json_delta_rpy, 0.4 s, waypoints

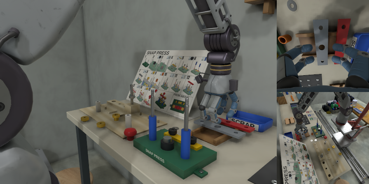R 884 16 871, 6 0 -100, 100 0 6, 47, tips 18 -32 131, 18 31 131, -18 31 131, -18 -31 131. Camera 325 -316 1104, 57 79 -22, 81 -59 -2

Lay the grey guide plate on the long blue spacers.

{"arm": {"position": {"x": -1.7, "y": 1.0, "z": -35.5}, "rotation": {"roll": 0.3, "pitch": -0.3, "yaw": 0.0}, "grip": 0.38, "thumb": {"thumb_x": 0.0, "thumb_y": 0.8, "thumb_z": 0.1}, "index": {"index_x": 0.0, "index_y": 0.8, "index_z": 0.3}, "middle": {"middle_x": 0.0, "middle_y": -0.3, "middle_z": -0.1}, "ring": {"ring_x": 0.0, "ring_y": 0.5, "ring_z": -0.1}}}
